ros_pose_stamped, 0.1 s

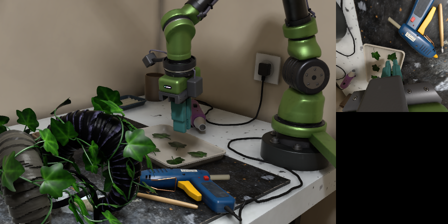R 299 111 856, -11 -15 -98, 58 80 -18, 8. Camera 410 1141 1194, -7 -96 -29, -100 6 5
pose: {position: {x: 0.2991, y: 0.1107, z: 0.8561}, orientation: {x: -0.307, y: -0.947, z: 0.088, w: 0.028}}
gripper: {position: 0.0080}

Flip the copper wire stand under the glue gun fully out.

pose: {position: {x: 0.3098, y: 0.1622, z: 0.8525}, orientation: {x: -0.182, y: -0.978, z: 0.099, w: 0.020}}
gripper: {position: 0.0090}
